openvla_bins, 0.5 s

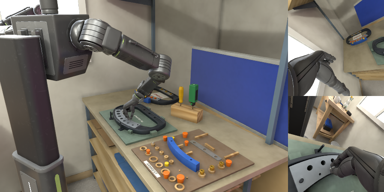R -86 124 1302, 4 95 32, -98 -2 18, 2, tips 12 30 105, 20 44 106, 5 46 105, -8 34 54, -17 33 49. L -520 -348 1382, 3 94 33, -54 30 -79, 81, tips 13 10 103, 18 -89 104, 3 -90 105, -11 -90 102, -24 -88 86. Base. Camera 609, -2 -94 -33

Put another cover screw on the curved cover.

128 128 128 129 128 128 0 128 128 128 128 128 128 128 128 128 128 128 128 128 128 128 128 128 128 128 128 128 255 128 128 128 128 128 128 128 128 128 128 128 128 128 128 128 128 128 128
